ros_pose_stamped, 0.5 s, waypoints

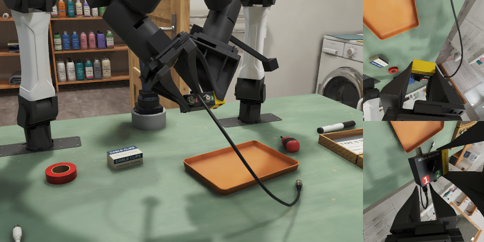R 403 -25 197, 44 57 -69, -18 81 56, 27. L 369 40 187, 38 -49 -78, 87 -10 49, 50. Camera 956 -243 384, -88 32 -35, 34 94 1
right_pose: {position: {x: 0.4033, y: -0.0253, z: 0.1968}, orientation: {x: -0.017, y: 0.920, z: 0.307, w: 0.244}}
right_gripper: {position: 0.0275}
left_pose: {position: {x: 0.3694, y: 0.0396, z: 0.1868}, orientation: {x: 0.743, y: 0.583, z: 0.001, w: 0.329}}
left_gripper: {position: 0.0496}

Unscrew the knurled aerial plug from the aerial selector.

right_pose: {position: {x: 0.4021, y: -0.0228, z: 0.1968}, orientation: {x: -0.017, y: 0.920, z: 0.307, w: 0.244}}
right_gripper: {position: 0.0005}
left_pose: {position: {x: 0.3698, y: 0.0385, z: 0.1872}, orientation: {x: 0.743, y: 0.583, z: 0.001, w: 0.329}}
left_gripper: {position: 0.0399}
